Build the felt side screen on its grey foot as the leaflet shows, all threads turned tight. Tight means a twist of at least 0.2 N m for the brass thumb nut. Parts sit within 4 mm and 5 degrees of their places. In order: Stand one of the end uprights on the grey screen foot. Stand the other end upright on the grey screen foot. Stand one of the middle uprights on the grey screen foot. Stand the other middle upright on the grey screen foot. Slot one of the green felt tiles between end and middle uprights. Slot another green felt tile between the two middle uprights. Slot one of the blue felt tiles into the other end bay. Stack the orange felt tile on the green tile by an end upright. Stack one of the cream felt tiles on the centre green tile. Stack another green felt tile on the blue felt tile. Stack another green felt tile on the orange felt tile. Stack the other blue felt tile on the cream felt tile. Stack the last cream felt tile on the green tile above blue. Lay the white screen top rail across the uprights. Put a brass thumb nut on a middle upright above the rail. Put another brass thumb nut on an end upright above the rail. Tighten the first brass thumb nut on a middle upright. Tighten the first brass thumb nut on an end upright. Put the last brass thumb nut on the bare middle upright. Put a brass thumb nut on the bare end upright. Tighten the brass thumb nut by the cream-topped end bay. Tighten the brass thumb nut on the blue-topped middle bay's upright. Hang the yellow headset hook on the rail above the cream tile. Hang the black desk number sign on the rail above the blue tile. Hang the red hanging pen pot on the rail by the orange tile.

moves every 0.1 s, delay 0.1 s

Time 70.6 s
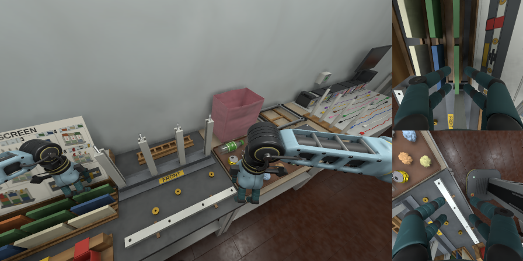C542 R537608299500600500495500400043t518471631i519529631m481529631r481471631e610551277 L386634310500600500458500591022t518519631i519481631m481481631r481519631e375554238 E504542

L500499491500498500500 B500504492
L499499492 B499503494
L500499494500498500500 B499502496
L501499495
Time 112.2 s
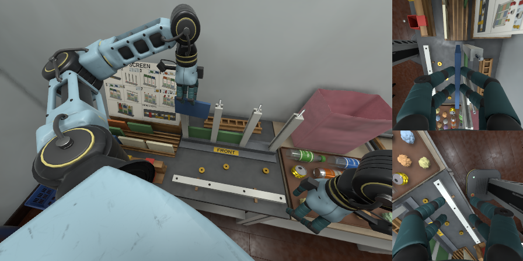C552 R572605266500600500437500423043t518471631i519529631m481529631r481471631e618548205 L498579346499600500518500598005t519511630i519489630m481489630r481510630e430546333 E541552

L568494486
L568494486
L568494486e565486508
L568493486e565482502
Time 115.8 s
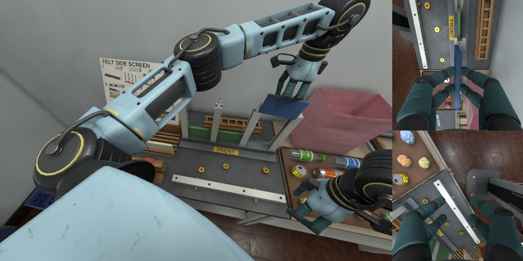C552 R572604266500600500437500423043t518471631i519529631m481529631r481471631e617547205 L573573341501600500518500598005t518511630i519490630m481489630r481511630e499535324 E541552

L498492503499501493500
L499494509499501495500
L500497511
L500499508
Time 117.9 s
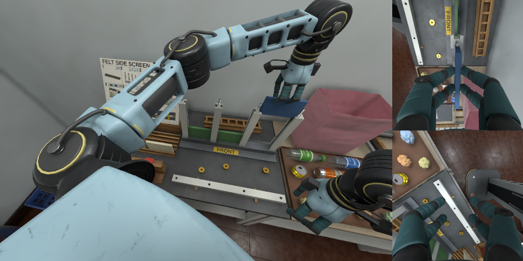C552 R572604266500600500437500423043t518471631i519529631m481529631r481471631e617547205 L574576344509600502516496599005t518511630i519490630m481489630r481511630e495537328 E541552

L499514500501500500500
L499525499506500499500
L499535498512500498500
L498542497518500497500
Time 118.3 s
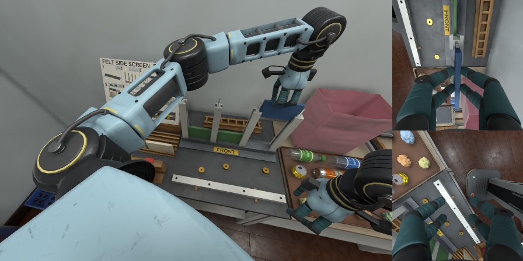C552 R572604266500600500437500423043t518471631i519529631m481529631r481471631e617547205 L574583344510599508516491598005t518511630i519490630m481489630r481511630e493540329 E541552

L498545496521500496500
L498549496521501495500
L498553496518501496500
L498560497512501497500
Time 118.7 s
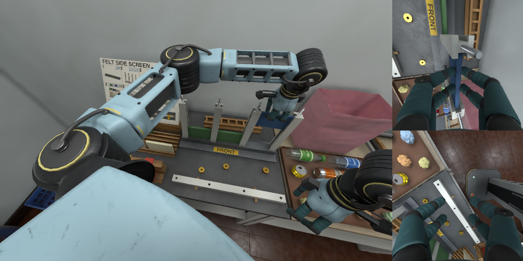C552 R572604266500600500437500423043t518471631i519529631m481529631r481471631e617547205 L574599344514594531515468593005t518512631i519490630m481490630r481511630e490545332 E541552

L498564498
L498566499503500499500
L498564500
L498554499
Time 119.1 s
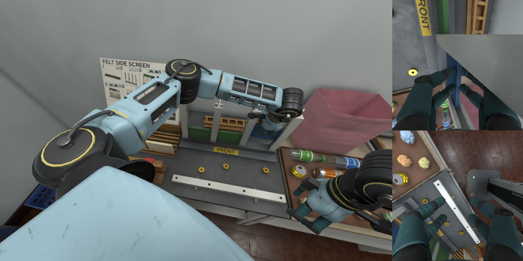C552 R572604266500600500437500423043t518471631i519529631m481529631r481471631e617547205 L574620344515592536515462591006t519512631i519490630m481490630r481511630e490555331 E541552

L498541499
L499528499
L499518500t500494497i500505498m500506497r500492496
L499510500t500498499i500502499m500502499r500497499
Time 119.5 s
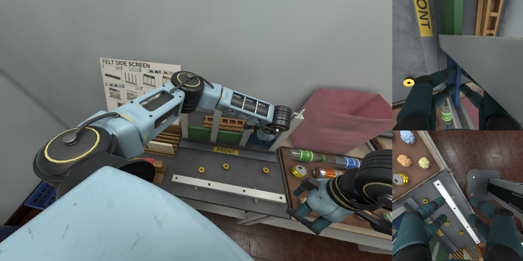C552 R572604266500600500437500423043t518471631i519529631m481529631r481471631e617547205 L574632344515592536515462591006t519512631i519490630m481490630r481511630e492560330 E541552

Lt500501500i500499500m500499500r500501500
Lt500503500i500497500m500496500r500503500
Lt500505500i500495500m500494500r500504500
Lt500508500i500491501m500490501r500508500
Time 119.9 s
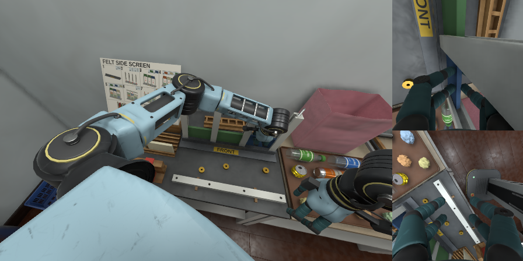C552 R572604266500600500437500423043t518471631i519529631m481529631r481471631e617547205 L574633344515592536515462591012t519515631i519487630m481487629r481515631e492561330 E541552

L499499500i500490501r500508500
Lt500504500i500494501r500505500
Lt500501500
hold
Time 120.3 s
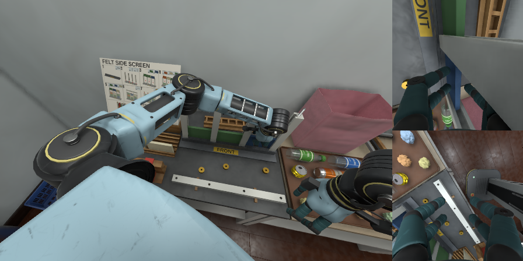C552 R572604266500600500437500423043t518471631i519529631m481529631r481471631e617547205 L574633344515592536515462591026t519521631i519479631m481479630r481521631e492561329 E541552

hold
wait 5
L500492500
L499485498499500500500
L498476489496500502500t500497499i500505499m500504499r500495499
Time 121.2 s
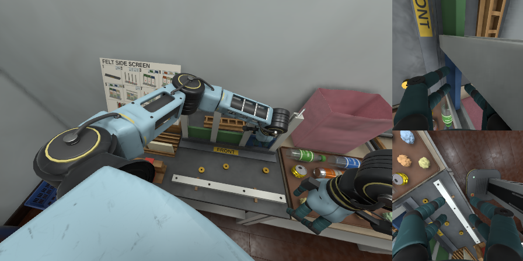C552 R572604266500600500437500423043t518471631i519529631m481529631r481471631e617547205 L574632344515592536515462591026t519521631i519479631m481479630r481521631e492560330 E541552

L496473477491500504500t500498500i500501500m500501500r500498500
L494477462486500506500t500497499i500504499m500503499r500496499
L491485452481499508500t500501501i500499501m500498501r500501501
L480492450479499509500t500498499i500504499m500503499r500496499e498499501
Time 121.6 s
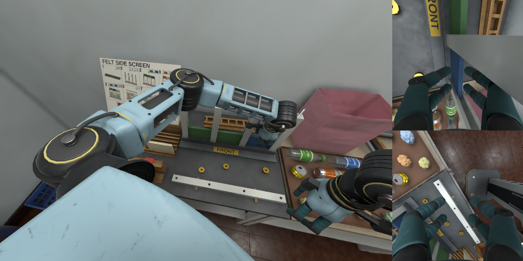C552 R572604266500600500437500423043t518471631i519529631m481529631r481471631e617547205 L573624336511596526516472595021t519519630i519482630m481481630r481518630e492557330 E541552

L467496457481499509500t500501501i500499501m500498501r500501501
L451498474486500507500m500500501
L438500492491500504500
L430501505
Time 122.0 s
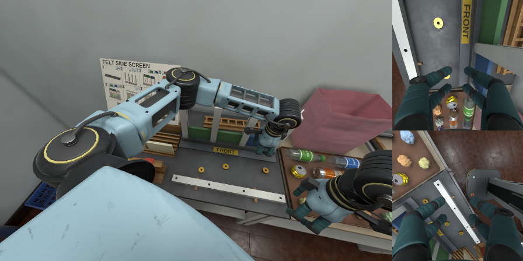C552 R572604266500600500437500423043t518471631i519529631m481529631r481471631e617548205 L562624323503600508517492598022t519520631i519482631m481480631r481518631e483558334 E541552

L427501510497500501500r500501500
L427501512
L427501512498500502500
L427502512
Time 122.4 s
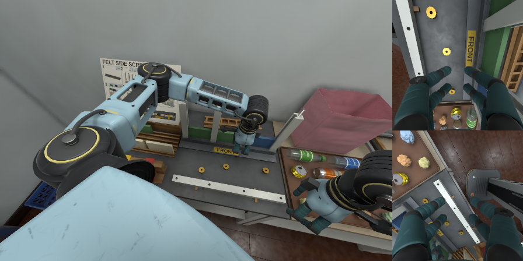C552 R572604266500600500437500423043t518471631i519529631m481529631r481471631e618548205 L539624326503600504517495598023t519520631i519481631m481481631r481519631e460557339 E541552

L427502512
L427502511
L427501511498500502500
L427501511
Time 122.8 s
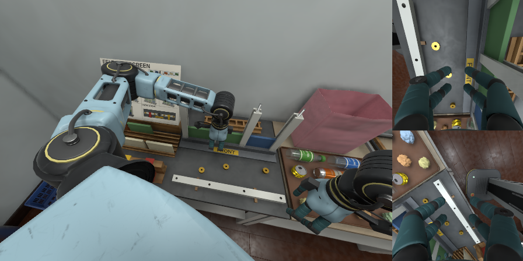C552 R572604266500600500437500423043t518471631i519529631m481529631r481471631e618548205 L515624330502600503517496598023t519520631i519481631m481481631r481519631e436555335 E541552

L428501512
L428501512
L427502512499500502500
L427502512
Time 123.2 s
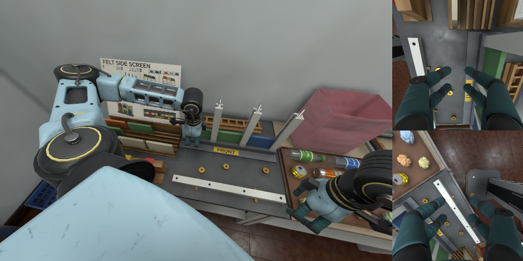C552 R572604266500600500437500423043t518471631i519529631m481529631r481471631e618548205 L492625334501600502517498599023t519520631i519481631m481481631r481519631e414552323 E541552

L428501513e452488450
L429501515499500501500e458490449
L430501518e466492450
L432502521e474494456
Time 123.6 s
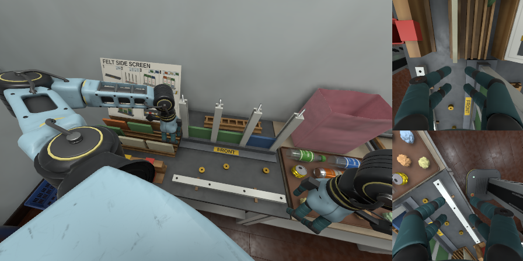C552 R572604266500600500437500423043t518471631i519529631m481529631r481471631e618547205 L468625338501600501517499599023t519520631i519481631m481481631r481519631e400548305 E541552

L432503525
L434504527
L434504529
L434504529
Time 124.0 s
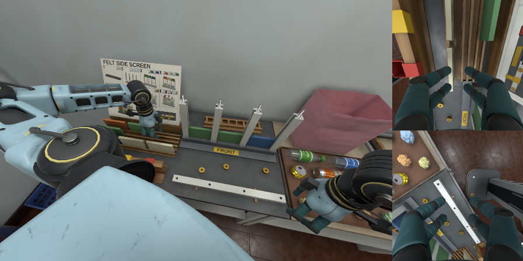C552 R572605266500600500437500423043t518471631i519529631m481529631r481471631e618548205 L446627347501600500517500599023t519520631i519481631m481481631r481519631e395546294 E541552

L434503530e496499489
L434503530e498502494
L435503530e500503500
L435503530e501505504
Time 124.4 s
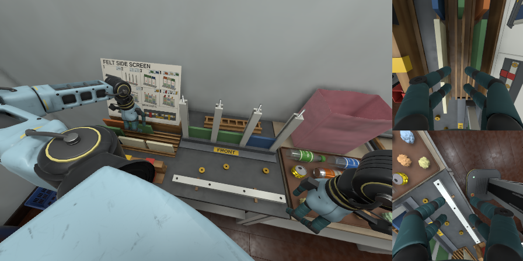C552 R572604266500600500437500423043t518471631i519529631m481529631r481471631e618548205 L424628356501600500517500599023t519520631i519481631m481481631r481519631e394546291 E541552

L435503530
L435503530
L436503529
L439502529
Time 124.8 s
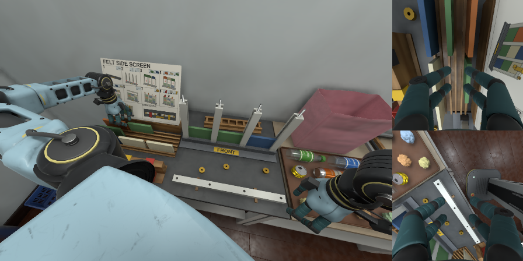C552 R573604266500600500437500423043t518471631i519529631m481529631r481471631e618548205 L402630366501600499517500599023t519520631i519481631m481481631r481519631e395548296 E541552

L444502526
L456501521
L469501515
L483501509
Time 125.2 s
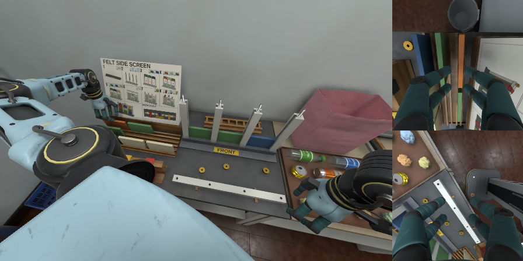C552 R573604266500600500437500423043t518471631i519529631m481529631r481471631e618548205 L385631374501600500517500599023t519520631i519481631m481481631r481519631e399550304 E541552

L493501504
hold
L500500499
hold
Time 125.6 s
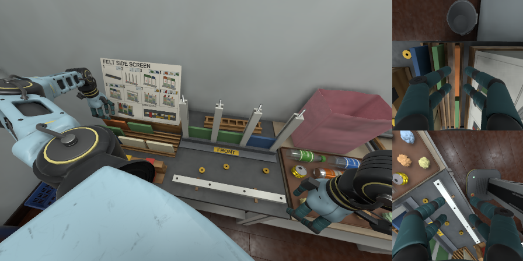C552 R573604266500600500437500423043t518471631i519529631m481529631r481471631e618548205 L381631376500600500517500599023t519520631i519481631m481481631r481519631e400550306 E541552

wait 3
L501499498
L502499498
hold
L501499498
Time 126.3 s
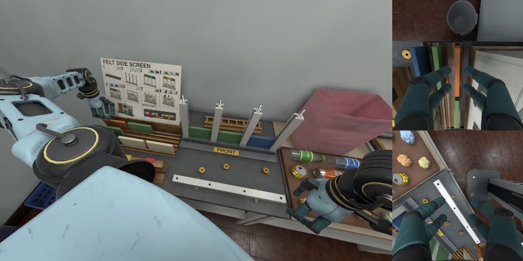C552 R573604266500600500437500423043t518471631i519529631m481529631r481471631e618548205 L382631376500600500517500599023t519520631i519481631m481481631r481519631e400550306 E541552

hold
hold
L500503498
L500508498
L499515498
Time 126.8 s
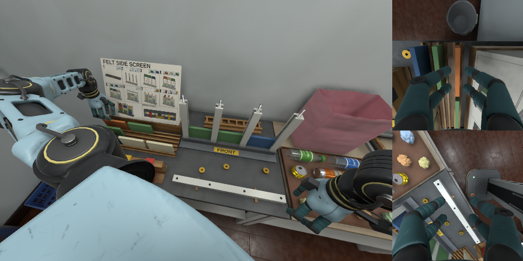C552 R573604266500600500437500423043t518471631i519529631m481529631r481471631e618548205 L382633375500600500517500599023t519520631i519481631m481481631r481519631e400550306 E541552

L499519499t500499500i500501500m500501500r500499500e506507508
L499521498t500495498i500506498m500506498r500494498
L500520499t500495500i500505500m500505500r500495500
L500517498t500495500i500505500m500505500
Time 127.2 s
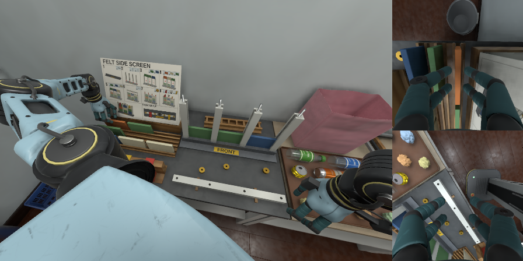C552 R573604266500600500437500423043t518471631i519529631m481529631r481471631e618548205 L382639375500600500517500599016t519516630i519484630m481484630r481516630e402552309 E541552

L500514499t500497501i500503501m500503501r500497501
Lt500495500i500504500m500504500r500496500
Lt500498499i500503499m500503499r500497499
Lt500495498i500508497m500507497r500493497
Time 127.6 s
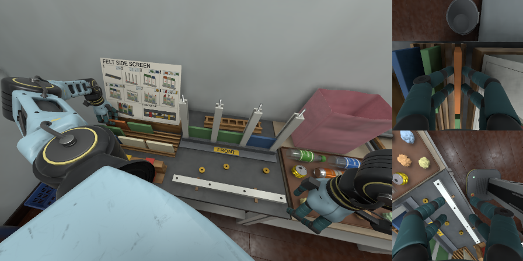C552 R573604266500600500437500423043t518471631i519529631m481529631r481471631e618547205 L381643376500600500517500599009t519513631i519487631m481487631r481513631e404552311 E541552

L500500498t500493497i500512495m500512495r500489495
Lt500492497i500512495m500512495r500488495
Lt500493497
Lm500510496
Lr500490496
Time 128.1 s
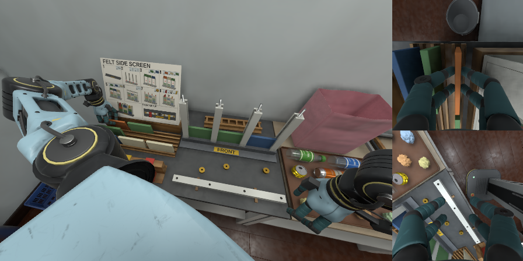C552 R573604266500600500437500423043t518471631i519529631m481529631r481471631e618548205 L381643375500600500517500599005t519511630i519489630m481489630r481511630e404552311 E541552

hold
hold
L501493498
L501485498
L501472499
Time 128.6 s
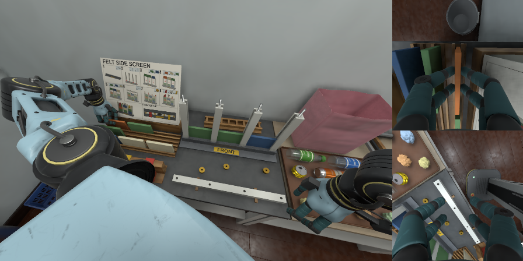C552 R573604266500600500437500423043t518471631i519529631m481529631r481471631e618547205 L382641375500600500517500599005t519511630i519489630m481489630r481511630e403552310 E541552

L501459499
L501447498
L502439496e488492479
L506440491e487493476
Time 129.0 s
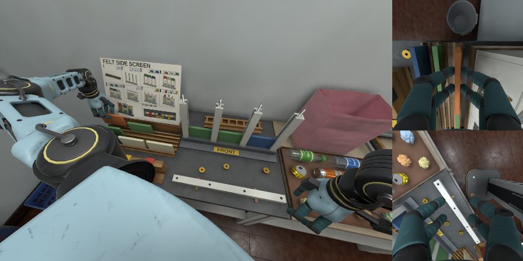C552 R573604266500600500437500423043t518471631i519529631m481529631r481471631e618548205 L382626375500600500517500599005t519511630i519489630m481489630r481511630e399549303 E541552

L510447487e489493476
L511460486e491494480
L509473488e494495486
L506485492e497498492
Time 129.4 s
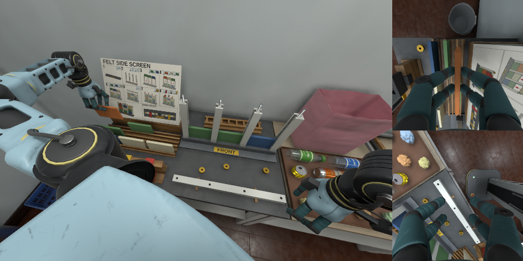C552 R573604266500600500437500423043t518471631i519529631m481529631r481471631e618548205 L385612372500600501517499599005t519511630i519489630m481489630r481511630e395547296 E541552

L504492495
hold
L501498498
hold
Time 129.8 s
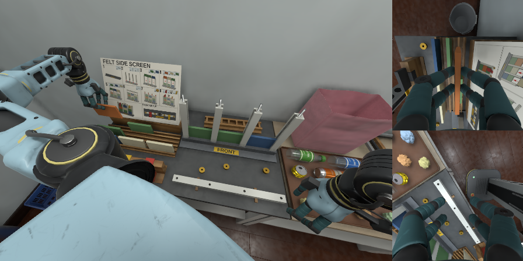C552 R573604266500600500437500423043t518471631i519529631m481529631r481471631e618548205 L386610371500600500517500599005t519511630i519489630m481489630r481511630e395547295 E541552

hold
L506497497
L513493494
L525486489
L536480485
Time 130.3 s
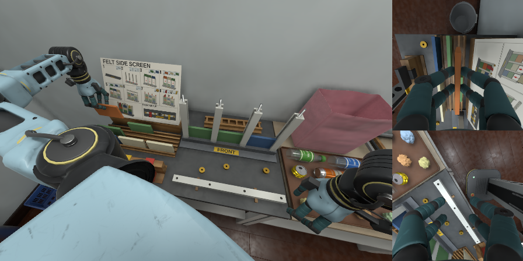C552 R573604266500600500437500423043t518471631i519529631m481529631r481471631e618548205 L390608370500600500517500599005t519511630i519489630m481489630r481511630e395546293 E541552

L546474481e495497485
L553471478e496498487
L556469477e497500490
L557469476
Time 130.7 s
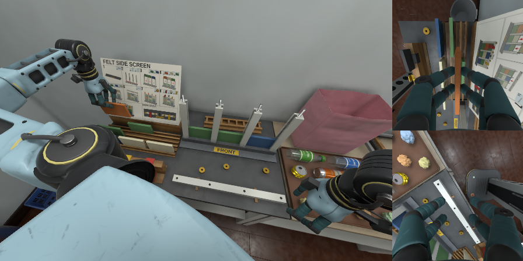C552 R573604266500600500437500423043t518471631i519529631m481529631r481471631e618548205 L406600364499600501517499599005t519511630i519489630m481489630r481511630e393545288 E541552

L558468476
L558468476
L558468476
L558469476e504501514
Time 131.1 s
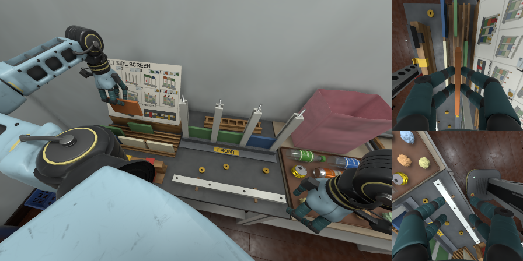C552 R573604266500600500437500423043t518471631i519529631m481529631r481471631e618548205 L425590357499600501517499599005t519511630i519489630m481489630r481511630e393544288 E541552

L558469477
L558469477e509495524
L560471478
L562475478
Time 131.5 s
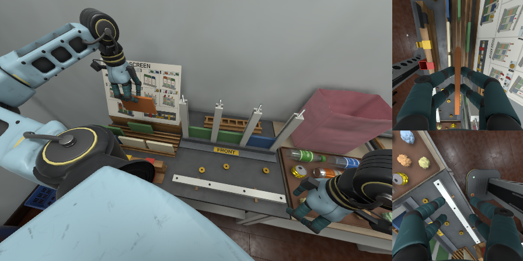C552 R573604266500600500437500423043t518471631i519529631m481529631r481471631e618548205 L444580350499600501517499599005t519511630i519489630m481489630r481511630e395543295 E541552

L564480480
L565484482
L567489484
L569492485
